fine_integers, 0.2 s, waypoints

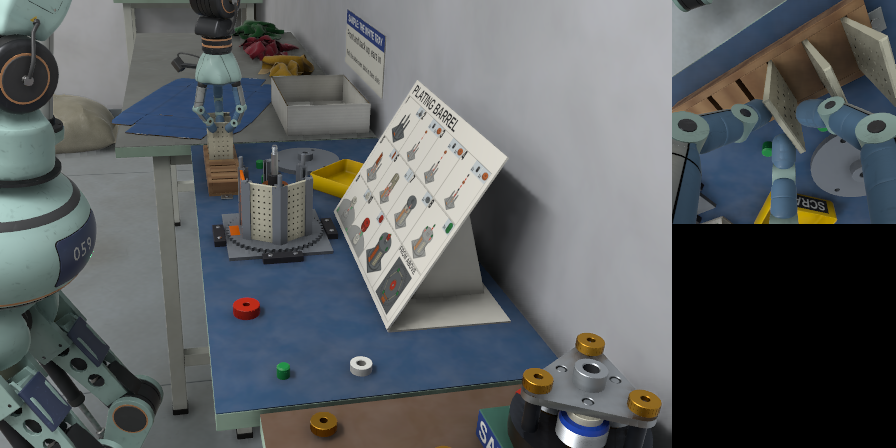R 219 339 104, 0 1 -100, 67 74 1, 20, tips 0 -18 146, 16 9 146, -16 9 147. Base. Camera 585 -1061 556, -8 90 -43, 99 10 3
21908,33897,10420,-11343,-29289,-159,2046,0,-1824,14641,1561,946,14630,-1579,905,14682,0,0,0

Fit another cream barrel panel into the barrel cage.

21900,33900,10385,-11341,-29298,-141,1163,0,-1413,14640,1161,746,14630,-1132,636,14669,12,-16,0
